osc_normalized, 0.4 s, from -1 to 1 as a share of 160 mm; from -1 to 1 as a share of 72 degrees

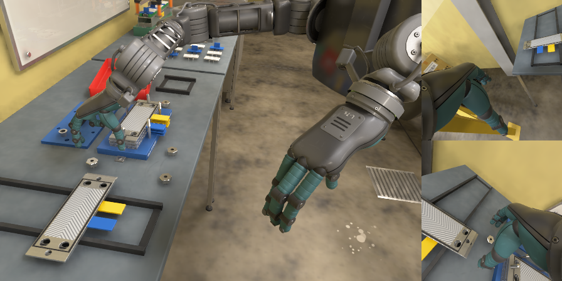R 668 -198 108, -2 -2 -100, 76 -64 0, 84, tips 15 -2 124, 24 96 125, 7 97 125, -10 40 66. L 496 235 229, 0 0 -100, -100 0 0, 96, tips 15 12 123, 21 -106 124, 4 -106 125, -12 -107 122. Base. Camera 792 433 533, -46 -69 -56, -85 53 5

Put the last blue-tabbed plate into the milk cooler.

[0.359, 0.407, -0.028, 0.011, -0.003, -0.001, -0.75, 0.000, 0.000, 0.000, 0.000, 0.000, 0.000, 0.000, 0.000, 0.000, 0.000, 0.000, 0.000, 0.000, 0.000, 0.000, 0.000, 0.000, 0.000, -1.00, 0.000, 0.000, 0.000, 0.000, 0.000, 0.000, 0.000, 0.000, 0.000, 0.000, 0.000, 0.000, 0.000, 0.000, 0.000]
